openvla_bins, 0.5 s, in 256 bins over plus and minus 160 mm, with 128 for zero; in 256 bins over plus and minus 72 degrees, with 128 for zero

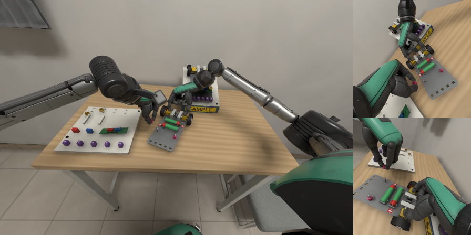R 5 -30 543, -19 89 42, -93 -30 21, 37, tips 16 11 124, 15 83 126, 6 43 75, -10 40 66, -21 39 59. L -88 4 445, -7 72 69, -41 61 -68, 1, tips 15 -34 124, 16 -55 126, 6 -44 67, -10 -41 60, -21 -40 54. Base. Head -24 34. Camera 1254, 7 -72 -69

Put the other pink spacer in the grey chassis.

128 128 128 128 128 128 90 128 128 128 128 128 128 128 128 128 128 128 128 128 128 128 139 137 139 129 125 126 1 128 128 128 128 128 128 128 128 128 128 128 128 128 128 128 128 128 128 128 128
